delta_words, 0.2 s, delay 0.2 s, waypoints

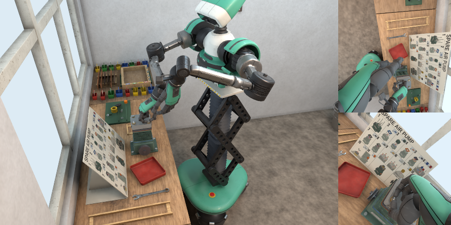R -142 864 1192, 0 100 -1, -94 0 -33, 1, tips 18 34 107, 18 57 109, 6 43 65, -10 40 59, -21 40 53. L -76 606 1009, -64 41 65, -24 -91 34, 10, tips 69 -88 87, 29 -109 120, 5 -116 127, -18 -110 121, -41 -93 104. Base. Camera 1057, -2 56 83, 100 4 0

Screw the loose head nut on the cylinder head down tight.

R right 1 down 1 away 2 cw 21 close 1t501510495i503489493m500501498r500501498l500501499 L left 1 away 1 tipaway 0 close 1t499501500i500500500m500500500r500501500l500500500 B500500500
